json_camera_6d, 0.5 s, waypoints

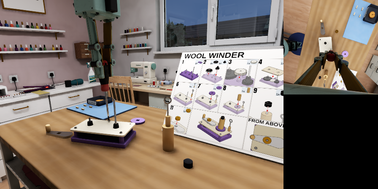R -123 -79 595, 4 97 22, 50 -21 84, 31. Base. Camera 270, -4 -97 -22
{"arm": {"position": [-0.123, -0.079, 0.595], "rotation": [-0.863, -0.078, 0.500, 0.504, -0.212, 0.837], "gripper": 0.031}, "base": [0.000, 0.000, 0.000]}

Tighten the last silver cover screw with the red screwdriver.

{"arm": {"position": [-0.123, -0.075, 0.595], "rotation": [-0.932, -0.042, 0.360, 0.360, -0.222, 0.906], "gripper": 0.000}, "base": [0.000, 0.000, 0.000]}
